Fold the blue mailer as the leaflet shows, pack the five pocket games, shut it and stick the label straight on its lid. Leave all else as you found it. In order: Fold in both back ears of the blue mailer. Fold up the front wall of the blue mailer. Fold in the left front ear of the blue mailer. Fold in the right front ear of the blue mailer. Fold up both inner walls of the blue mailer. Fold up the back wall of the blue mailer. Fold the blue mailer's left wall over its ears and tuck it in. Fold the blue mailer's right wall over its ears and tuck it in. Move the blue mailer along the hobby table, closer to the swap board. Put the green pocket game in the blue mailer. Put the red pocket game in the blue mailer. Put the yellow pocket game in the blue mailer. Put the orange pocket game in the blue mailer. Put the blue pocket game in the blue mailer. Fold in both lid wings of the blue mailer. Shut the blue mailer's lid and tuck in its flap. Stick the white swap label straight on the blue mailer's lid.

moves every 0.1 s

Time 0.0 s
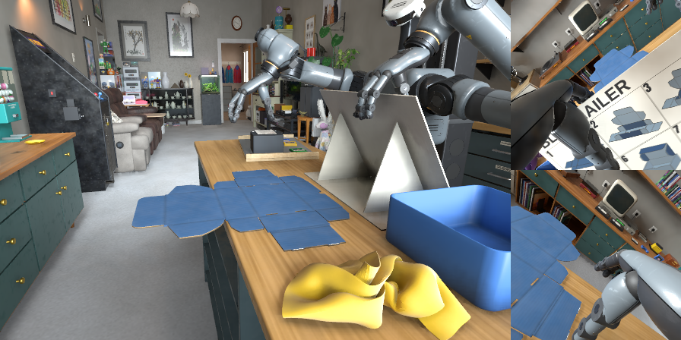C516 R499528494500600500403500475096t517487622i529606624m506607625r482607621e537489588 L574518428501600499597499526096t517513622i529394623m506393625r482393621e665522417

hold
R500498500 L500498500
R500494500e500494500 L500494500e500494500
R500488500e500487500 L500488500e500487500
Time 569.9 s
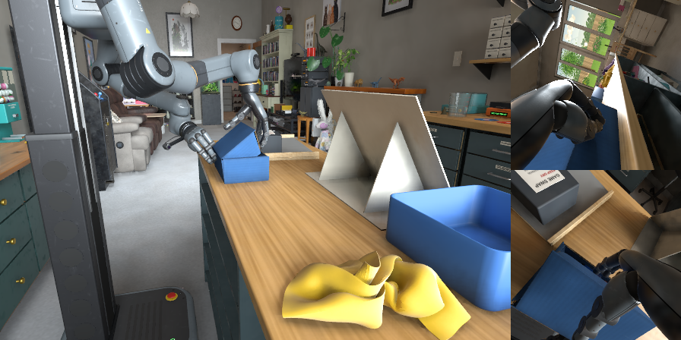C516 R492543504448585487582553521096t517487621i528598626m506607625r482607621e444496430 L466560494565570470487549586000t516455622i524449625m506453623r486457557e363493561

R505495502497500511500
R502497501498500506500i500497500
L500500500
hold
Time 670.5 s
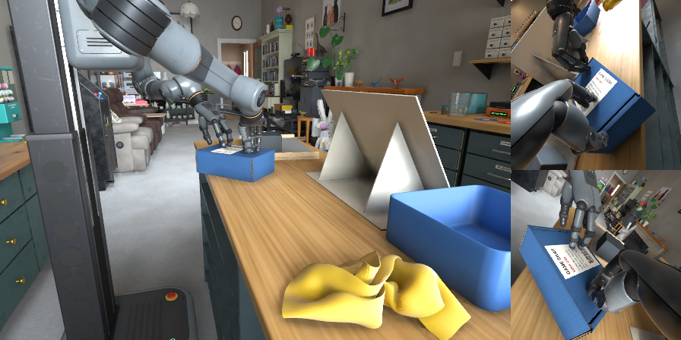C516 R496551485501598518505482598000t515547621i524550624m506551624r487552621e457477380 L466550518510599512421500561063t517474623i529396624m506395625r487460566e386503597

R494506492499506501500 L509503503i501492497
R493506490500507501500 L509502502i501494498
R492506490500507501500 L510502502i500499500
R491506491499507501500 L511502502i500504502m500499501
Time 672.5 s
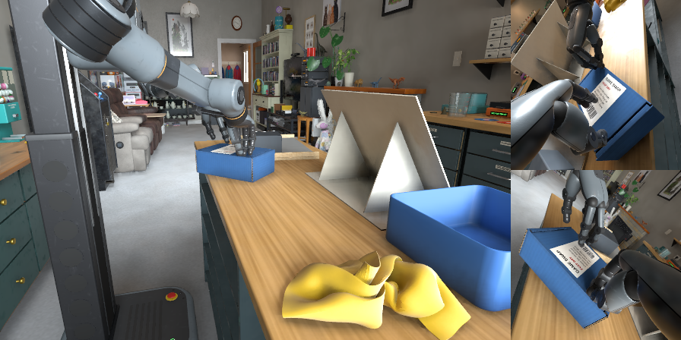C516 R491551479505598517525482595000t515547621i524550624m506551624r487552621e443479374 L467545515509599513421499561059t518472622i529397625m506395625r487460566e390504596

L460499471
L464503468
L471507470i500501501
R499504499 L477512474i500502501
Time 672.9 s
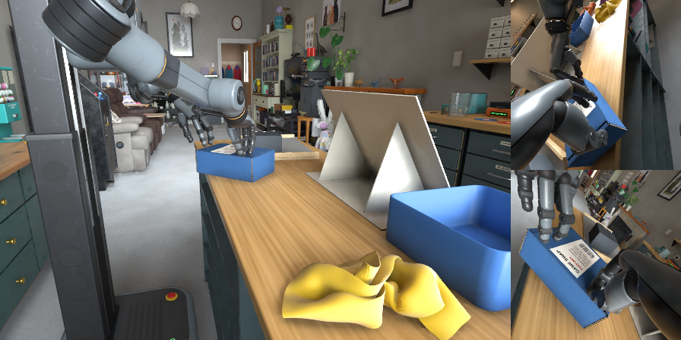C516 R490551479505598517525482595000t515547621i524550624m506551624r487552621e443479374 L451546502509599513420500560060t518472622i529396624m506395625r487460566e383510587

L485517481i500501501
L493519489i500499500e499503494
L498518497
L502515502
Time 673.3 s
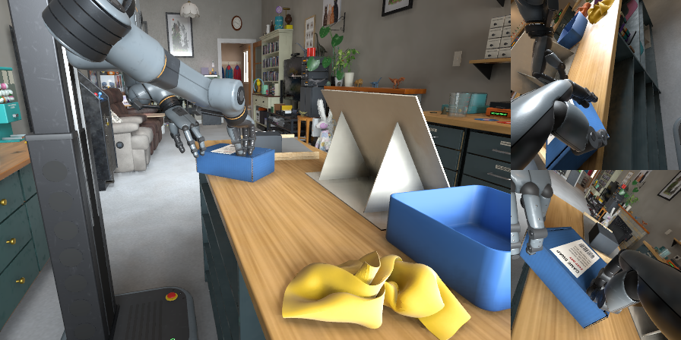C516 R491551479505598517525482595000t515547621i524550624m506551624r487552621e443479374 L447553497509599513420499560060t518472622i529397624m506395625r487460566e381512584

L503510505
L505505507
L506501509
L506500511
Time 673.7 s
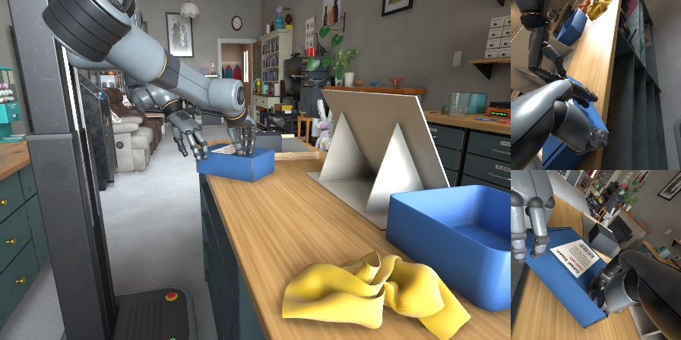C516 R491551479505598517525482595000t515547621i524550624m506551624r487552621e443479374 L449556499509599513420499561060t518472622i529396624m506395625r487460566e381511586

L506500512
L508500512
L509500512m500501500
L510500512m500502500
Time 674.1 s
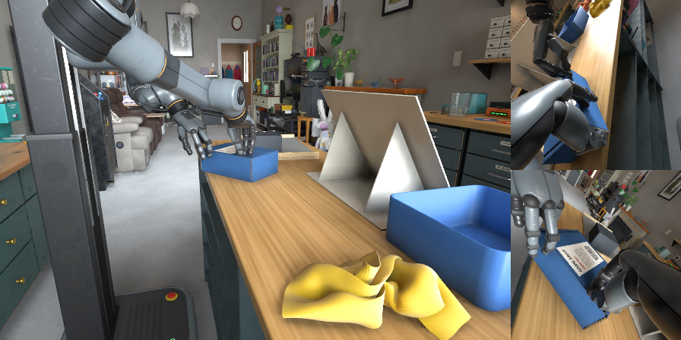C516 R491551479505598517525482595000t515547621i524550624m506551624r487552621e443479375 L451556505509599513421499561060t518472622i529396624m506395625r487460566e382508590

L509500510
L507500507m500502500
L505500505
Lm500500501
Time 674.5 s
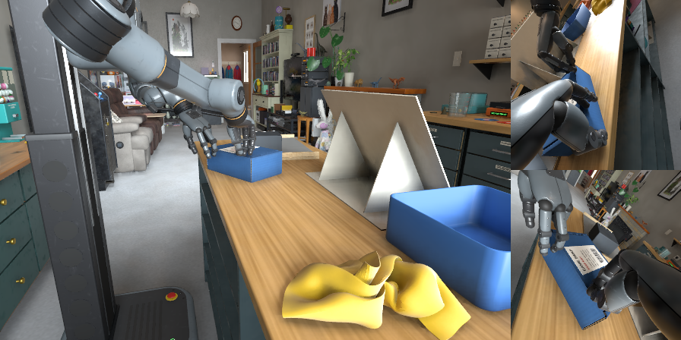C516 R491551479505598517525482595000t515547621i524550624m506551624r487552621e443479374 L455556508509599513421499561059t518472622i529396624m506397624r487460566e383506592

Lm500499501
Lm500498501
Lm500498500
R498499499 L496498497m500498499
R498493500 L492495495m500498498
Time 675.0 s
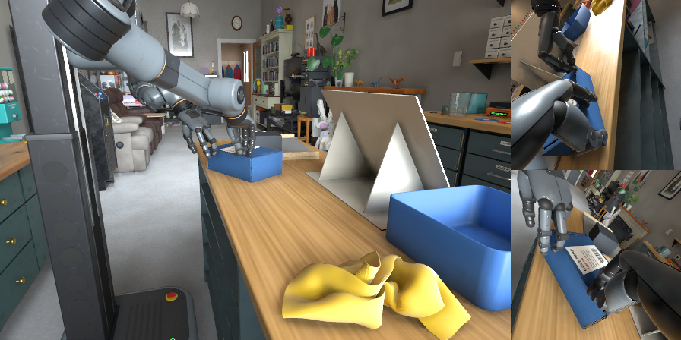C516 R490551479504598517525483595000t515547621i524550624m506551624r487552621e443479374 L454555507509599513421499561060t518472622i529396624m506394625r487460566e383506592

R498490508500494500500 L494487498496500501500m500500498
R496493518500486500500 L500479506490500500500m500501500
R496497526500482500500 L509481520486500500500
R497500530500481500500 L517487532485501501500m500501501
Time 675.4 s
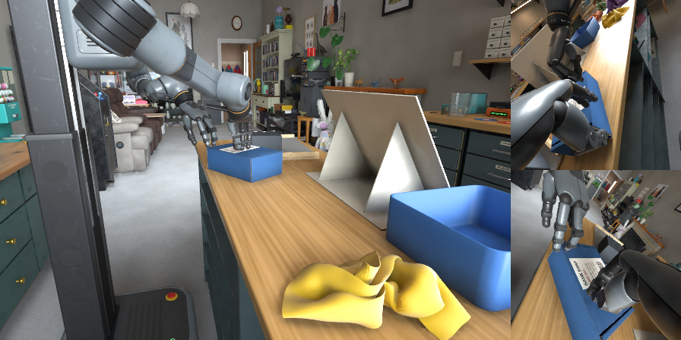C516 R489548487501598518505482598000t515547621i524550624m506551624r487552621e452477377 L455548512508600498421508561060t518472622i529396624m506395624r487460566e379500598

R497501527500482500500 L521492541484502500500
R499502520500484500500 L522495546485501498500
R500503513500485500500 L519495549486501497500
R500503508500486501500 L515494550486502497500
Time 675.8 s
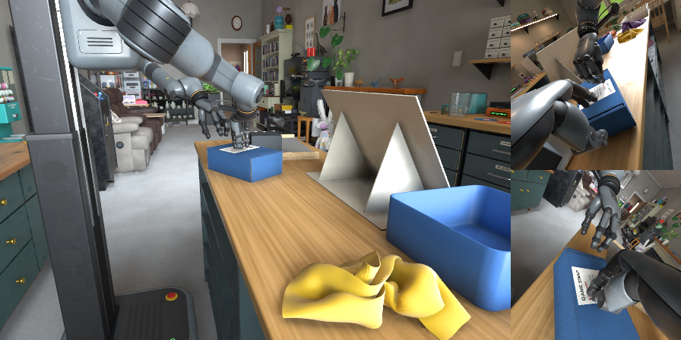C516 R488550496497598517481483597000t515547621i524550624m506551624r487552621e463480386 L463546531510596475423523560060t518472622i529396624m506395625r487460566e378477612

R500506504500491501500 L508492551488501496500
R500509502 L501491552490501496500
R499507500 L493489549493501496500
L489487544495500497500
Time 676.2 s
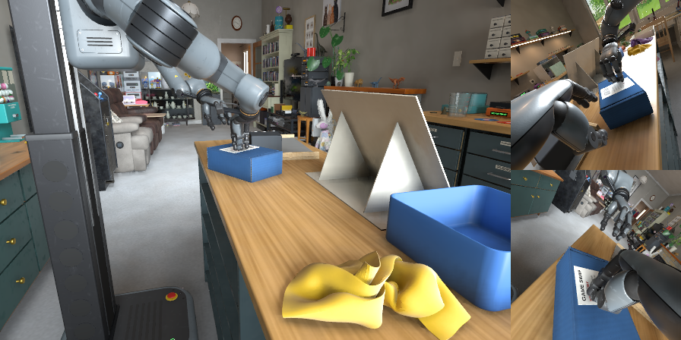C516 R488551496496598517476482595000t515547621i524550624m506550624r487552621e465481388 L463541553515592463426535557060t518472622i529396624m506395625r487460566e380451617

R500501500499500500500 L490492527497500499500
R502495502 L496498510
R510493509
R519493517 L500501499500500500500
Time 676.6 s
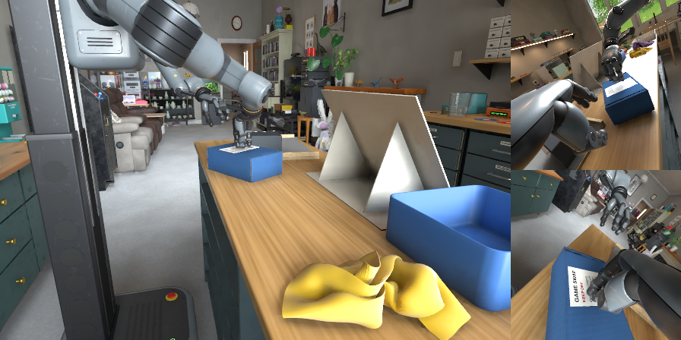C516 R491549499496599517475483595000t515547621i524550624m506551624r487552621e467481390 L461539557516591461426537556060t518472622i529396624m506395625r487460566e379444617

R521498521
R520504521
R513508513
R505509504 L499500499
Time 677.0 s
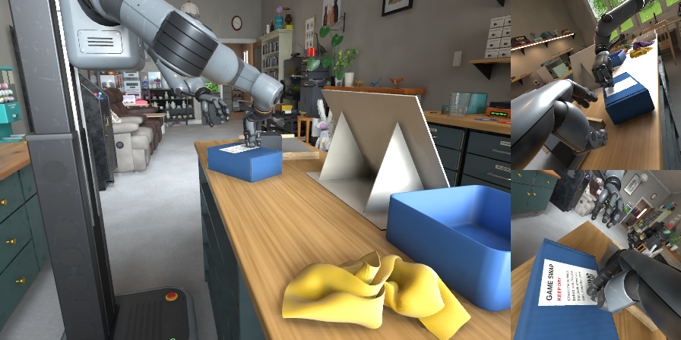C516 R498551506495599516475483595000t515547621i524550624m506550624r487552621e472485398 L461540558516591461426537556060t518472622i529396624m506395625r487460566e379444617

R501506500
hold
R499501499
R496496499
